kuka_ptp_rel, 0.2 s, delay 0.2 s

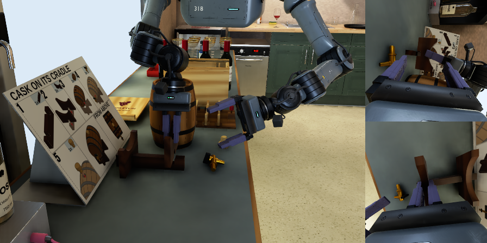R joints 53 -6 -30 48 -65 -72 -99, 644 8 94, 27 6 -96, 19 -98 0, 16. L joints 20 36 -29 89 -37 6 -66, 588 122 117, 54 -79 -29, 2 -33 94, 94. Torso joints 491. Base. Camera 1430 290 464, -89 -28 -36, -30 95 0

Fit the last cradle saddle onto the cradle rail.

R: PTP_REL {A1 -0.37, A2 0.42, A3 -2.60, A4 -1.32, A5 3.40, A6 2.55, A7 -1.77}
R: GRIP(0.0)
L: GRIP(94.0)
